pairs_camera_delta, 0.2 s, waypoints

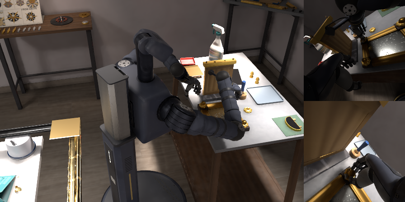R 448 -16 1797, 2 79 61, 80 -38 46, 21, tips 14 28 124, 21 66 125, 4 63 125, -12 63 122, -28 65 109. L 230 -34 1751, 2 80 60, -83 35 -43, 58, tips 15 -10 124, 21 -84 126, 4 -83 125, -12 -84 122, -28 -86 109. Base. Camera 1887, -2 -80 -60

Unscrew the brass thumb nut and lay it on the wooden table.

R: position x=+0 y=+1 z=+1 rotation rx=-0.7 ry=+0.0 rz=+0.0 grip=-1 thumb thumb_x=+1 thumb_y=+3 thumb_z=+0 index index_x=+0 index_y=-1 index_z=+0 middle middle_x=+0 middle_y=+1 middle_z=+0 ring ring_x=+0 ring_y=-2 ring_z=+0 little little_x=+0 little_y=-4 little_z=+0 | L: position x=+0 y=+0 z=+0 grip=-1 thumb thumb_x=+0 thumb_y=+0 thumb_z=+0 index index_x=+0 index_y=+0 index_z=+0 ring ring_x=+0 ring_y=+0 ring_z=+0
